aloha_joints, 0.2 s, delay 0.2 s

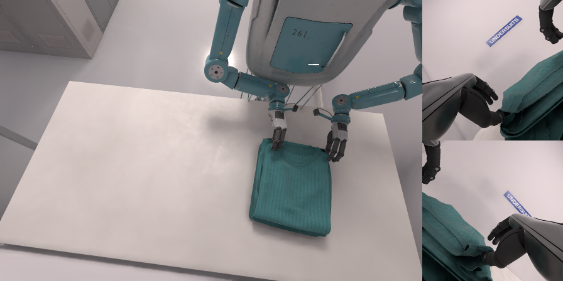R joints 27 16 -94 94 -61 -90 103, 387 -26 110, 74 -3 -67, 67 -3 74, 28, tips 15 25 124, 21 68 125, 4 68 125. L joints 31 48 -98 106 -68 -75 122, 398 189 107, 74 -8 -66, -66 7 -75, 28, tips 16 -25 124, 21 -67 126, 4 -68 125. Torso joints 425. Base. Camera 725 -241 860, -39 -5 -92, -15 99 1
[0.548, 0.836, -1.718, 1.846, -1.181, -1.310, 2.124, 0.29, 0.016, -0.025, 0.124, 0.021, -0.067, 0.126, 0.004, -0.068, 0.125, 0.466, 0.282, -1.647, 1.639, -1.073, -1.578, 1.797, 0.30, 0.015, 0.025, 0.124, 0.021, 0.068, 0.125, 0.004, 0.068, 0.125, 0.425, 0.000, 0.000, 0.000]

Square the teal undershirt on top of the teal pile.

[0.550, 0.829, -1.714, 1.836, -1.178, -1.305, 2.126, 0.15, 0.015, -0.031, 0.124, 0.021, -0.058, 0.126, 0.004, -0.060, 0.125, 0.470, 0.282, -1.643, 1.635, -1.069, -1.572, 1.798, 0.16, 0.015, 0.031, 0.124, 0.021, 0.061, 0.125, 0.004, 0.061, 0.125, 0.425, 0.000, 0.000, 0.000]
